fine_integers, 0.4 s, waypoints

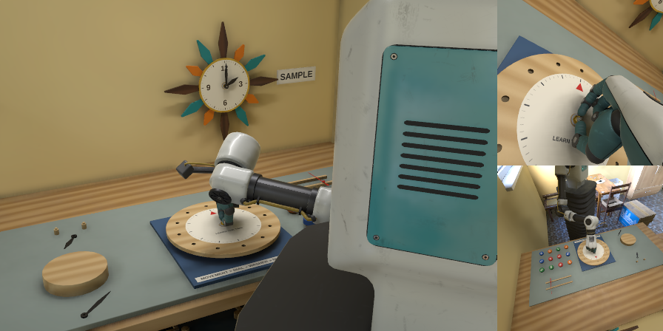R 420 -476 45, -1 -1 -100, 56 -83 0, 2, tips 14 34 107, 18 57 109, 7 45 63, -10 43 56, -22 42 51. Base. Camera -18 464 590, 35 -86 -37, -93 -37 0
42044,-47630,4500,30005,9163,-147,181,1406,3434,10677,1850,5690,10916,675,4539,6252,-1004,4312,5553,-2194,4220,5058,0,0,0

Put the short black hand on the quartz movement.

41838,-47550,8462,30014,9104,-122,922,1610,2980,10674,1750,6490,10816,675,4439,6852,-1001,4190,6082,-2199,4104,5472,-20,0,-1
